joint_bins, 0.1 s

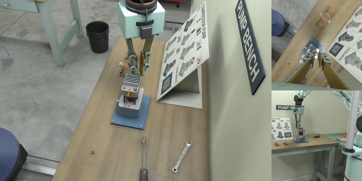R joints -14 49 79 0 52 75, 926 215 187, 0 0 -100, 88 48 0, 15. Torso joints 164. Base. Camera 1027 -374 725, -12 67 -74, 98 20 2

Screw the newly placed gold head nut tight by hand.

128 128 128 128 128 128 21 128 128 128 128
